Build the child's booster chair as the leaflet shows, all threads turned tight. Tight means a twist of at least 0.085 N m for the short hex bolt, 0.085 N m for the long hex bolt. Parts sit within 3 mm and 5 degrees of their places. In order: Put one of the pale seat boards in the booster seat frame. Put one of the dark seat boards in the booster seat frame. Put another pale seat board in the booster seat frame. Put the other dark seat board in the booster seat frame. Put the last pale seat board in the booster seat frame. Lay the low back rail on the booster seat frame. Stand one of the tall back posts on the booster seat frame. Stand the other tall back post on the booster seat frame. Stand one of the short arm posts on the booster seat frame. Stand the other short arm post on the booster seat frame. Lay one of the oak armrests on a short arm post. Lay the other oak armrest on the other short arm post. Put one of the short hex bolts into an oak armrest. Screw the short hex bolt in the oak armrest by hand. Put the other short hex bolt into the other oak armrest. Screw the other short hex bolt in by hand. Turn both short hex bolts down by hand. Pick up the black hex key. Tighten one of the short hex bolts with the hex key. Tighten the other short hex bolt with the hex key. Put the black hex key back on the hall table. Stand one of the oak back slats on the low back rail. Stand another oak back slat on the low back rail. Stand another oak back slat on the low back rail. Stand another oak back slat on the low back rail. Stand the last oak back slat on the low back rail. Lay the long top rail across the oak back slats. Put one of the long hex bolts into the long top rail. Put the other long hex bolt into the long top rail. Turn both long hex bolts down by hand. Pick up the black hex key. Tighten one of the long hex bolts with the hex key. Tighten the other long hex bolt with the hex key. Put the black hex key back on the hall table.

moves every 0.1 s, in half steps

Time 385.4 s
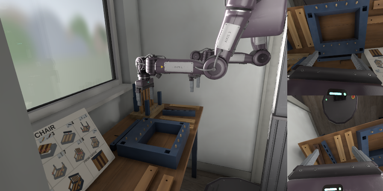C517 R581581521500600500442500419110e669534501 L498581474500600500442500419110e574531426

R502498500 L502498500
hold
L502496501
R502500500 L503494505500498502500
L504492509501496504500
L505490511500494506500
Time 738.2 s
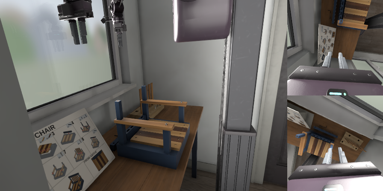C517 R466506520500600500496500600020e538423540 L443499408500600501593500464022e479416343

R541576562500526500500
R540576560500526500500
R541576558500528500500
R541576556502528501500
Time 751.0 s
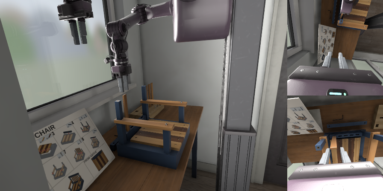C517 R472557457500600500542500591034e501461517 L443499409500600501593500464022e479416343

R517486574
R522504595
R522508604500502500500
R522510604e560492565
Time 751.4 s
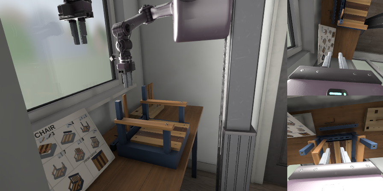C517 R476558478501600500543500590034e511459532 L443499409500600501593500464022e479416343

R524510601e560490557
R523510599500502500500
R521510600
R522510602
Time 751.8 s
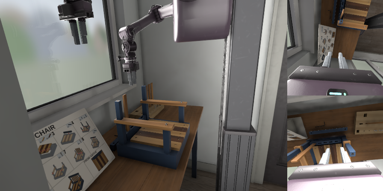C517 R481560500501600499544500590034e527458544 L443499409500600501593500464022e479416343

R524510601502502500500
R521510600
R521510600e555496523
R523510599500502500500e550496518
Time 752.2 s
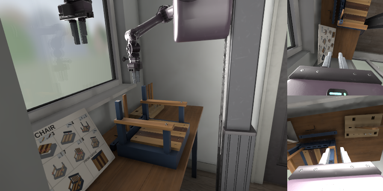C517 R486563523501600500545500589034e542458551 L443499409500600500593500464022e479416343

R521510600e547500515
R521510598e540504510
R521508600502502501500e533502508
R521508600
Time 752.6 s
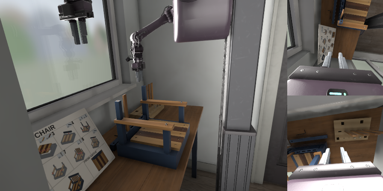C517 R490565546500600500546500589034e553458554 L443499409500600500593500464022e479416343

R521510598500502500500
R521516592500502500500
R517524584
R513532559
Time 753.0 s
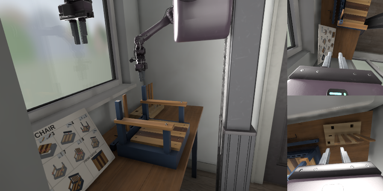C517 R494569564500600500547500588034e556459555 L443499409500600500593500464022e479416344

R508536523
R502528501
R501510496
hold
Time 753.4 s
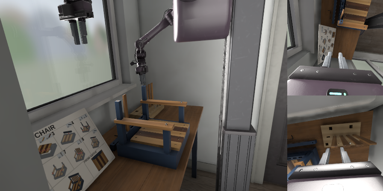C517 R495575567501600500547500588034e554462554 L443499409500600500593500464022e479416343

hold
R501498498
hold
R501498496
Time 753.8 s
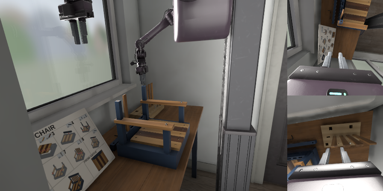C517 R495575567500600500547500588034e554462554 L443499409500600500593500464022e479416344

R500498494
R500498494
hold
hold
hold
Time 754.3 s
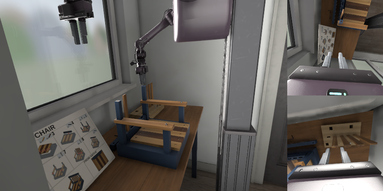C517 R495575567500600500547500588034e554462554 L443499409500600500593500464022e479416343

hold
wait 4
R501504498500500500506
R501510498
R501512498
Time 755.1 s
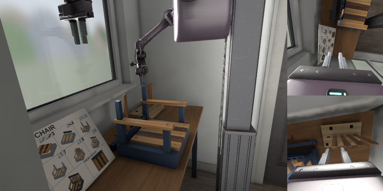C517 R495577567500600500547500588040e553462554 L443499409500600500593500464022e479416343

R501510496
R501512496
R501514498
R501520498
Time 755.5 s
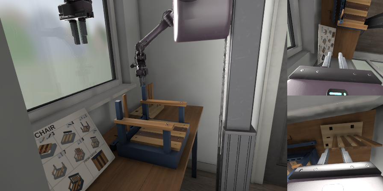C517 R495581567500600500547500588040e552463554 L443499409500600500593500464022e479416343

R501524498
R501526498
R501522498
R501512498
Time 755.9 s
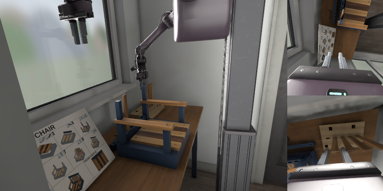C517 R495586567501600500547500588040e549466553 L443499409500600500593500464022e479416343

hold
R503498497
hold
hold
hold
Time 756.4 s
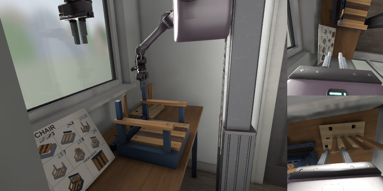C517 R495587567500600500547500588040e549466553 L443499409500600500593500464022e479416343

R501498498500502500460
hold
hold
hold
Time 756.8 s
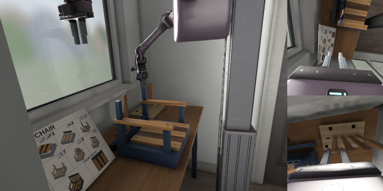C517 R495587567500600500548500588026e549467553 L443499409500600500593500464022e479416343

hold
hold
R501488498
R501472498
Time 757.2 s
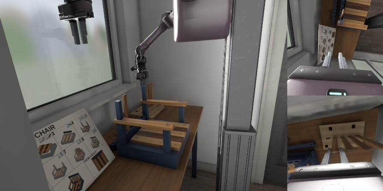C517 R495586567500600500548500588025e549466553 L443499409500600500593500464022e479416343

R501460498
R501454498
R498452486
R493448471
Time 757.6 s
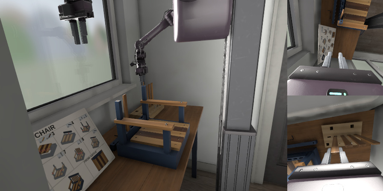C517 R494577566500600500548500588025e554463554 L443499409500600500593500464022e479416343

R482454447502498500500
R473468420
R467476403500498500500
R467478401
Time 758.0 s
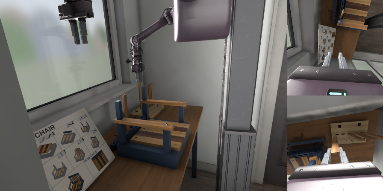C517 R487569547500600500547500588025e552461554 L443499409500600500593500464022e479416343

R468480401
R472480400500498500500
R474478399e446492483
R476478399500498500500
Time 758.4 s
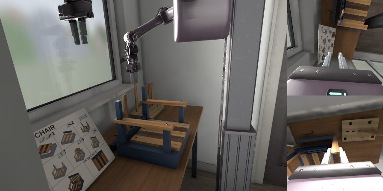C517 R481564526500600501546499589025e542460551 L443499409500600500593500464022e479416344

R478478398
R486480396498498500500
R490478397498498500500
R493478399500498500500
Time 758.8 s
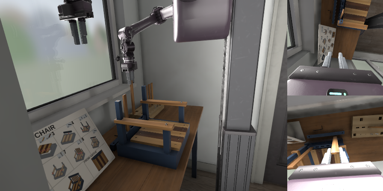C517 R477560506500600500545500589025e531460546 L443499409500600500593500464022e479416344

R494478396500498500500e434496459
R499480397e435494455
R500478397500498500500
R502478396e436490442
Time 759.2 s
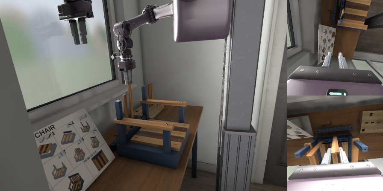C517 R476555480500600501543499590025e517459537 L443499409500600500593500464022e479416344

R502488402e439484439
R501500415498498500500e447494439
R503516439
R501532473
